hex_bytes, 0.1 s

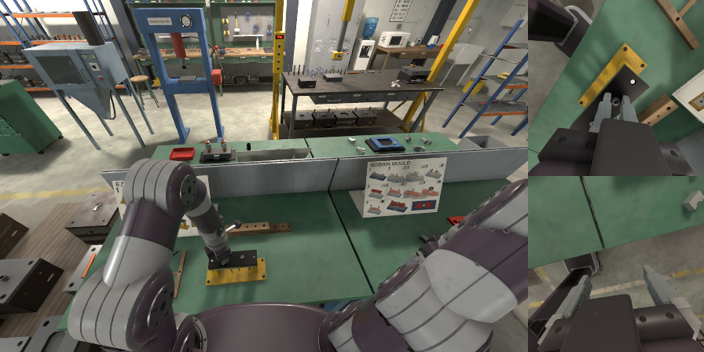R 493 603 224, 0 100 0, 100 0 2, 94. L -154 710 300, 0 100 0, -57 0 82, 20. Base. Camera 861, 0 69 72, 100 0 0

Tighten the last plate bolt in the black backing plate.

800800800800800800000800800800800800800FFF800800800
